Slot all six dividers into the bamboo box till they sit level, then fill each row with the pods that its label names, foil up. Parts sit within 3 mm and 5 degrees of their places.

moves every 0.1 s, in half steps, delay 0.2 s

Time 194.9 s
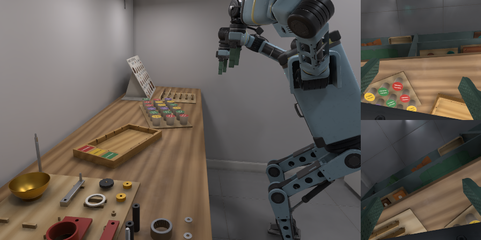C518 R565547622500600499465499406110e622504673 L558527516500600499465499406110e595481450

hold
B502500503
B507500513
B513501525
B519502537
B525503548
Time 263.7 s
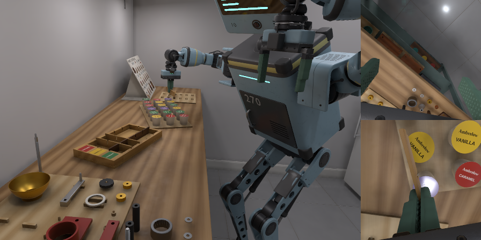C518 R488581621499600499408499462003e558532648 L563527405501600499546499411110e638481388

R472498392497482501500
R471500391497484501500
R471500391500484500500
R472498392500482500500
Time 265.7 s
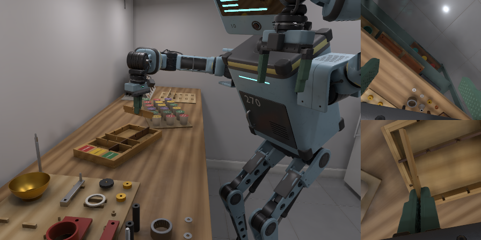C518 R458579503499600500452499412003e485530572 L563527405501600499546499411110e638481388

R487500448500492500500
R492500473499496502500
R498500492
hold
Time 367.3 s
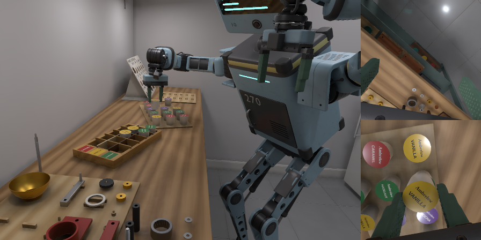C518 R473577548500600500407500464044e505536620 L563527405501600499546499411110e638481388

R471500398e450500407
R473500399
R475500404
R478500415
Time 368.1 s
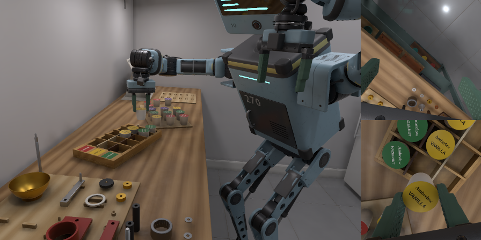C518 R462577508500600500407500464044e487538581 L563527404501600499546499411110e637481388

hold
hold
R500526500
R502554501
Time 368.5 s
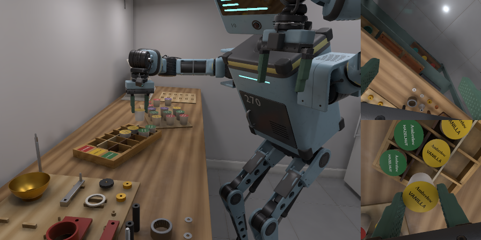C518 R462577506500600500407500464044e486538578 L563527405501600499546499411110e638481388

R502562501
R502554501
R503542499
R501530498
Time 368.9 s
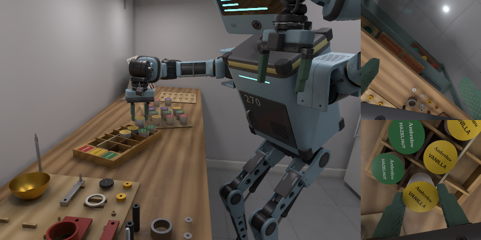C518 R462589506500600500407500464044e487543579 L563527405501600499546499411110e638481388

R500516500
hold
hold
hold
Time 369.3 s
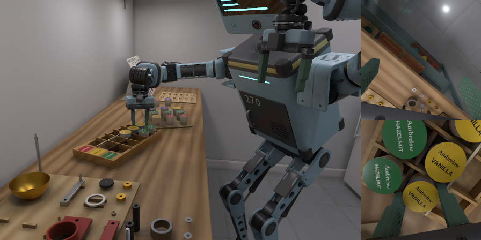C518 R462593506500600500407500464044e487545579 L563527405501600499546499411110e638481388

R500498500500500500516
hold
hold
hold
R500490500
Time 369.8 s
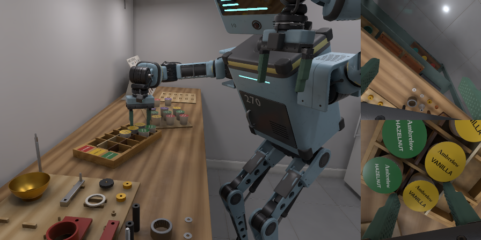C518 R462593506500600500407500464060e487545579 L563527405501600499546499411110e638481388

R500472500
R501452507
R499440522
R497444548
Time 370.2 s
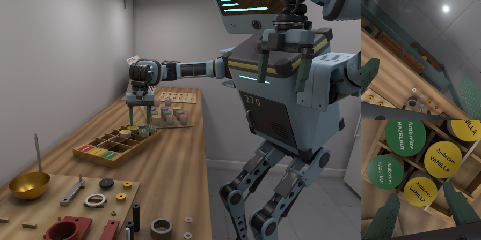C518 R462587507500600500407500464060e487543579 L563527404501600500546499411110e638481388

R496462578
R496480596
R495492602
R495498605e536488588
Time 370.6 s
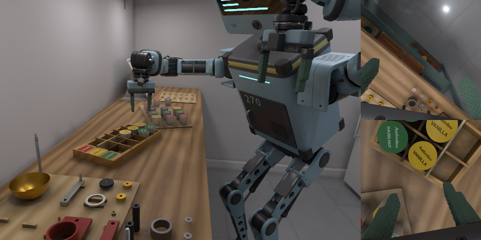C518 R461578522499600499407499464060e490539592 L563527405501600500546499411110e638481388

R495500605
R495500605
R497500606
R495500605
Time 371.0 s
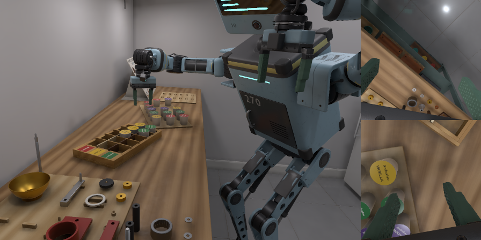C518 R460578545499600499407499464060e498537611 L563527405501600500546499411110e638481388

R495500605
R495500605
R497502606
R497502606
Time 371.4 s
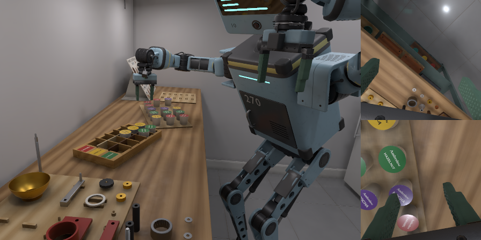C518 R460578565499600499407499464060e507536622 L563527405501600500546499411110e638481388

R496500603501500498500
R497498598
R497500589
R497500576
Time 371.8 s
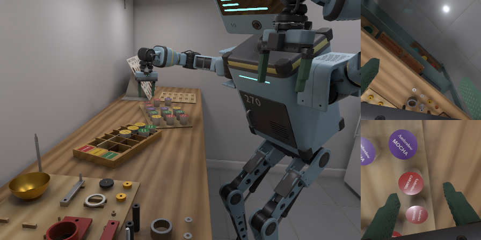C518 R459578590500600499407500464060e521532634 L563527405501600500546499411110e638481388

R499500561
R500500538
R498500517
hold
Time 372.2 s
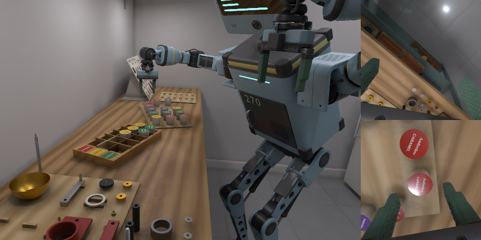C518 R458578603500600499407500464060e526531637 L563527405501600500546499411110e638481388

R500500500
hold
R500514500
R500538500
R501556503
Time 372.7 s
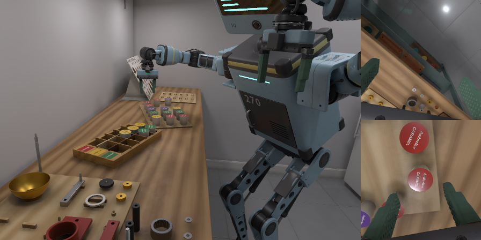C518 R458579604500600499407500464060e527531638 L563527405501600499546499411110e638481388

R501558503
R501550503
R500538500
R500522500
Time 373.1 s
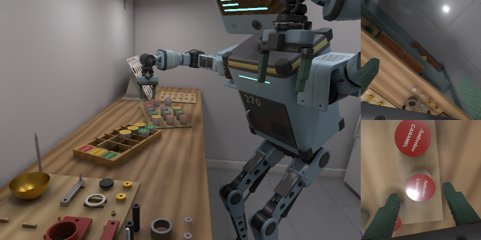C518 R458590604500600499407500464060e527531638 L563527405501600499546499411110e638481388

R500510500
hold
hold
R500498500500500500482
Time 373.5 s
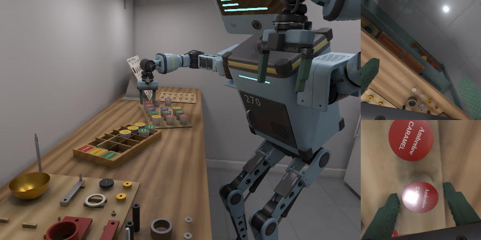C518 R458594604500600499407500464060e527532638 L563527405501600499546499411110e638481388

hold
hold
hold
hold
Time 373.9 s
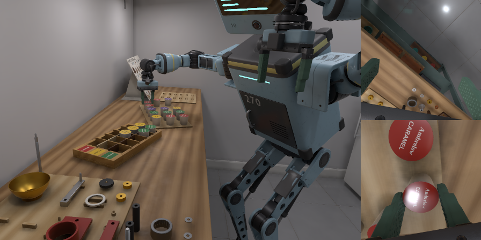C518 R458594604500600499407500464045e527532638 L563527405501600499546499411110e638481388

R500500500500500500497
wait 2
R500482500
R499460497
R499442490
R496434477
R494442449
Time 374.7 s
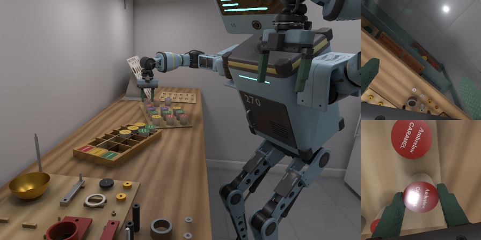C518 R458588604500600499407500464044e527531638 L563527405501600499546499411110e638481388

R488458421
R486478404
R487494398e442510457
R487500398e443504453
